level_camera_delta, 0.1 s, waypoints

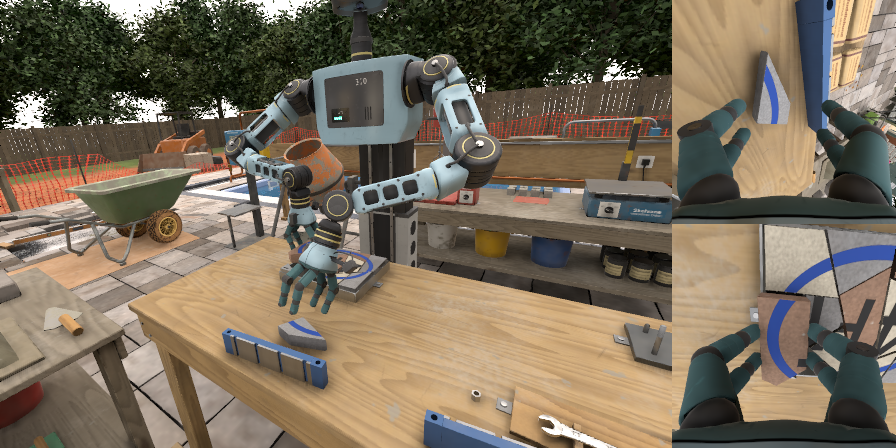R -124 379 882, 0 100 0, 88 0 -48, 43, tips 18 -30 130, 19 30 131, -19 32 131, -19 -32 131. L -92 372 554, -39 86 -32, -57 -50 -65, 78, tips 18 47 131, 19 -47 131, -19 -48 131, -19 47 131. Base. Camera 458, -2 33 94, 100 7 0

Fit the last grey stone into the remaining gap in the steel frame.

R500506499500500500486t500528490i500456478m500454477r500547477 L495510495516500480489t500495500i500506500m500506500r500493500 B500500500
